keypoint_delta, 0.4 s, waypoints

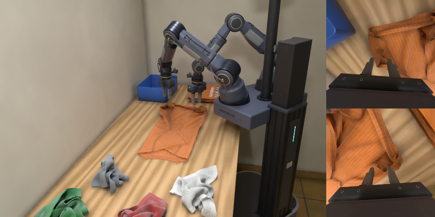R 166 716 1647, -5 100 1, 83 3 56, 37. L -12 703 1732, 0 100 0, 62 0 -78, 38. Base. Camera 809, -2 41 91, 100 5 0

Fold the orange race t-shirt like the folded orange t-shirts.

R493512498507503502511500494 L501515498487499491515500507 B500500500
